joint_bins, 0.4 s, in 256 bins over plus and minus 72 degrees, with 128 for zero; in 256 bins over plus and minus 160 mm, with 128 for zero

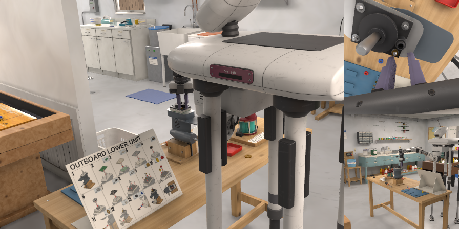R joints 78 109 -90 94 -71 89 67, 701 -260 280, 0 0 -100, -78 -63 0, 22. Torso joints 662. Base. Camera -610 892 858, 73 -60 -33, -65 -75 -7

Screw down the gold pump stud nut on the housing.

128 129 129 130 129 128 130 50 128 128 128 128
